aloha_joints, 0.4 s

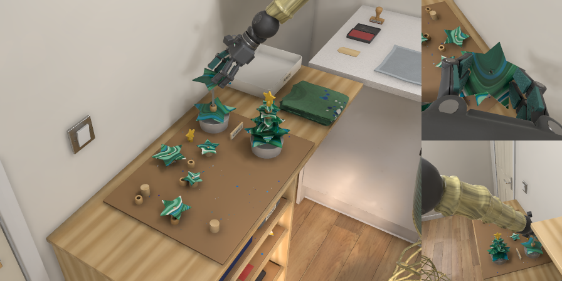R joints 128 24 21 98 27 -5 99, 895 -143 222, 52 44 -73, 66 -75 1, 76. Torso joints 804. Camera 98 1034 1151, 44 -62 -65, -83 -56 -3
[2.233, 0.414, 0.371, 1.719, 0.474, -0.082, 1.732, 0.68, 0.804]

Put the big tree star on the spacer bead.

[2.216, 0.418, 0.381, 1.714, 0.473, -0.071, 1.725, 0.64, 0.804]
